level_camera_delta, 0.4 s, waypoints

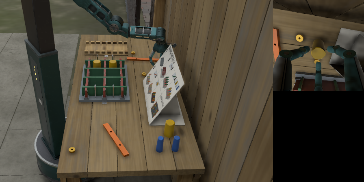R 190 963 1678, 0 100 0, -30 0 -96, 58, tips 0 -37 152, 32 19 152, -32 19 152. Base. Camera 1054, 3 58 82, 100 -5 0

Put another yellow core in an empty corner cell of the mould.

R500518501500500500501t500500500i500500500m500501500 B500500500
